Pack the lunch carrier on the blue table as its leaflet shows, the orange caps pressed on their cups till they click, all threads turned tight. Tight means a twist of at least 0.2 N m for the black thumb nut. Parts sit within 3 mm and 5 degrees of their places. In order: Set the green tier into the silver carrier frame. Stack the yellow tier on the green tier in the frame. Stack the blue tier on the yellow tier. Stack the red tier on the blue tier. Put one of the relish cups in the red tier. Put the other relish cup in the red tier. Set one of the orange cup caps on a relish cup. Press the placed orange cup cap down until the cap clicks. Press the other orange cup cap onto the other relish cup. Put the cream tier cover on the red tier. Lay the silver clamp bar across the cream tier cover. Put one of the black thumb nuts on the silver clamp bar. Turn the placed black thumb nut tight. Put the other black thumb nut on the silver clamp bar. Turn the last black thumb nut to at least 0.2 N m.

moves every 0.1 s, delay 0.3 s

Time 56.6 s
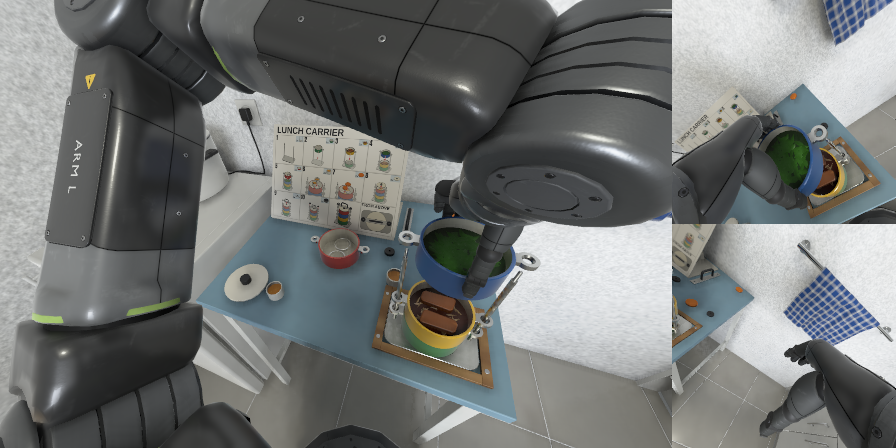C541 R617546248500600500532500595096t515488623i521606624m504606625r487607622l472604602e621545164 L539559298500600500464500407096t515508623i521389620m504388622r487391621l472394601e462497313 E534535

L500517500
L500520500
L499522500
L498524500
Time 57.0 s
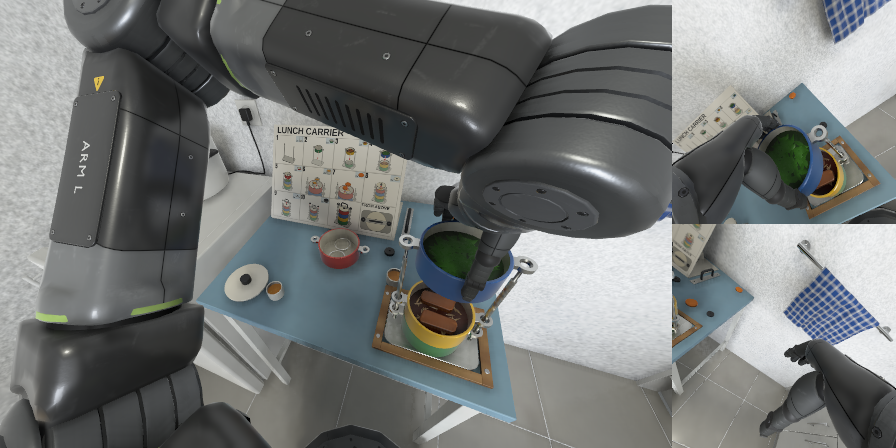C541 R617546248500600500532500595096t515488623i521606624m504606625r487607622l472604602e621545164 L540562298500600500464500407096t515508623i521389620m504388622r487391621l472394601e463498314 E534535

L498531500t498472502m502512502r500508502
L499538499e516511505
L499536500e516511504
L499529500e514510504
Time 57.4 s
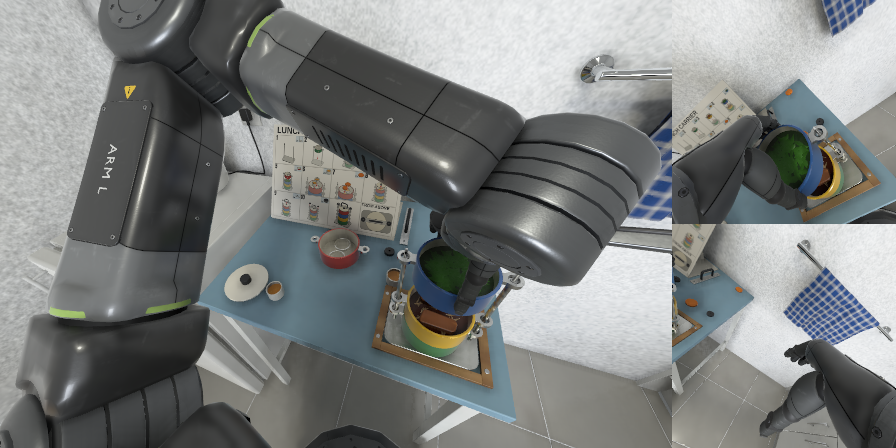C541 R617546248500600500532500595096t515488623i521606624m504606625r487607622l472604602e621545164 L540571298500600500464500407096t515508623i521389620m504388622r487391621l472394601e466501316 E534535

L498520500e509508504
L498514499
L498507499
hold
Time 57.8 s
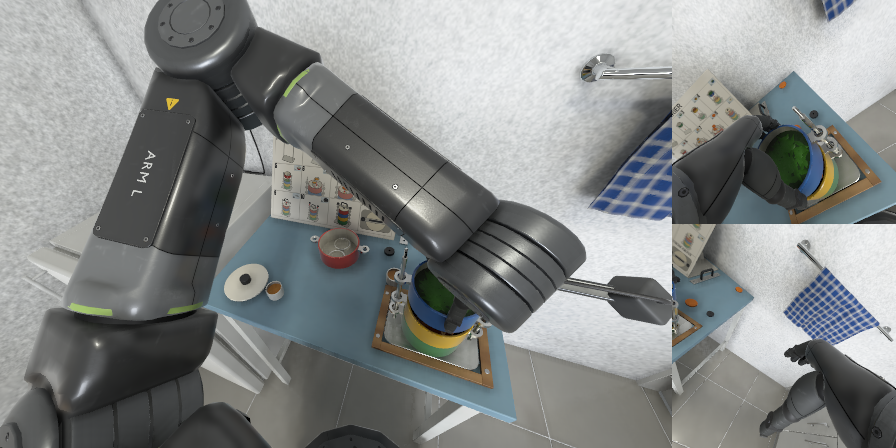C541 R617546248500600500532500595096t515488623i521606624m504606625r487607622l472604602e621545164 L540585298500600500464500407096t515508623i521389620m504388622r487391621l472394601e471505318 E534535

hold
L499500500t499479502i499510503m501509502r501506502
Lt499493501i500503501m500503501r500502501
Lt500501500i500499500m500499500r500499500
Lt500502500i500499499m500499499r500499499l500498499
Lt500502500i500499499m500499498r500499499l500497498
Lt500501500i500498498m500498498r500498498l500497498
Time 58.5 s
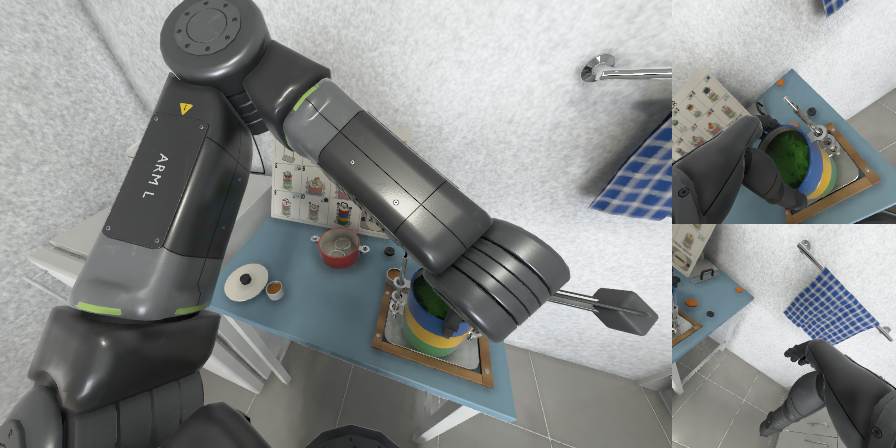C541 R617545248500600500532500595096t515488623i521606624m504606625r487607622l472604602e621544165 L540588298500600500464500407096t515509623i521387620m504387622r487390621l472394601e473507319 E534535

Lt500504499i500494496m500494496r500495497l500495496
Lt500513494i500488492m500489493r501493495l500493494
Lt503517490i500488491m500490492r501489493l499490491
Lt500512492i500493494m500494495r500493495l499493494
